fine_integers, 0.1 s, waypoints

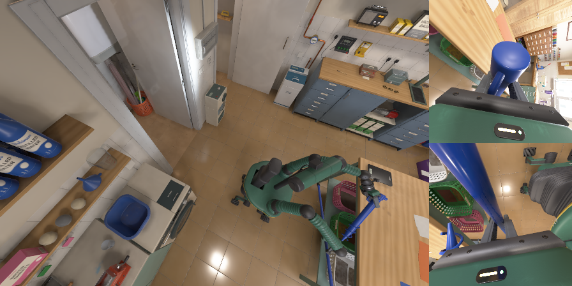R 471 -203 912, 11 48 -87, -98 -8 -17, 19. L 629 98 1161, 73 -41 -55, 21 -63 75, 41. Base. Camera -395 -585 2335, -22 43 -88, 88 47 1
47119,-20289,91183,-19998,17623,3411,1932,62858,9771,116103,21876,6662,8566,4087,0,0,0

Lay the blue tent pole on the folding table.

46979,-19435,91027,-18966,17582,4966,0,62779,9705,116070,21965,6671,8613,3138,8,11,-4
